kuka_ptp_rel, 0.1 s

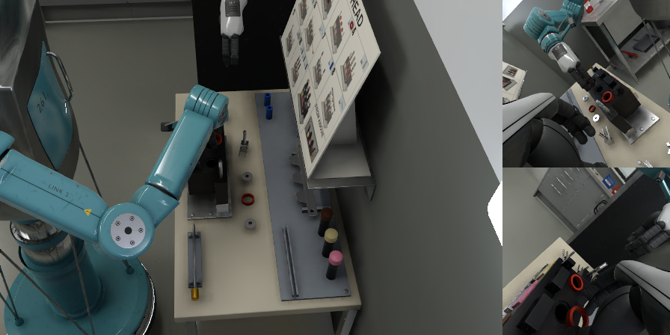R joints 57 20 -59 96 66 -70 -24, 459 9 159, 8 0 -100, 12 99 1, 24, tips 15 26 124, 24 66 125, 6 66 125. L joints 68 44 -54 79 100 -84 -62, 509 226 217, 0 0 -100, 0 100 0, 36, tips 15 -21 124, 24 -72 126, 7 -72 125. Torso joints 359. Base. Camera 447 -846 1075, 7 64 -77, 100 -9 2

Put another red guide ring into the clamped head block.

R: PTP_REL {A1 -0.45, A2 -0.20, A3 -0.33, A4 -0.41, A5 -0.18, A6 0.42, A7 -0.50}
R: GRIP(9.7)
L: GRIP(35.6)
